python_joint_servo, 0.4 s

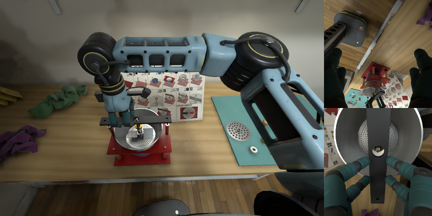R joints 105 5 -90 89 -76 92 91, 395 67 1066, 0 -1 -100, -99 10 -1, 25, tips 19 -20 130, 19 21 131, -19 20 131, -19 -21 130. L joints 91 116 -58 113 -62 115 28, 248 473 1161, 8 -22 -97, 93 36 0, 112, tips 19 66 131, 19 -66 131, -19 -66 131, -19 66 131. Torso joints 714. Base. Camera 129 -10 1410, 64 -11 -76, -16 -99 0
right.servo_j([1.826, 0.088, -1.565, 1.562, -1.324, 1.611, 1.580])
right.gripper.move(0.025)
right.move_thumb(0.019, -0.020, 0.130)
right.move_index(0.019, 0.021, 0.131)
right.move_middle(-0.019, 0.020, 0.131)
right.move_ring(-0.019, -0.021, 0.130)
left.servo_j([1.596, 2.031, -1.007, 1.967, -1.085, 2.011, 0.489])
left.gripper.move(0.112)
left.move_thumb(0.019, 0.066, 0.131)
left.move_index(0.019, -0.066, 0.131)
left.move_middle(-0.019, -0.066, 0.131)
left.move_ring(-0.019, 0.066, 0.131)
torso.move(0.714)
base.move(0.000, 0.000, 0.000)

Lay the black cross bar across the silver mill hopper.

right.servo_j([1.811, 0.091, -1.579, 1.574, -1.339, 1.593, 1.585])
right.gripper.move(0.010)
right.move_thumb(0.019, -0.012, 0.128)
right.move_index(0.019, 0.010, 0.127)
right.move_middle(-0.019, 0.007, 0.126)
right.move_ring(-0.019, -0.008, 0.126)
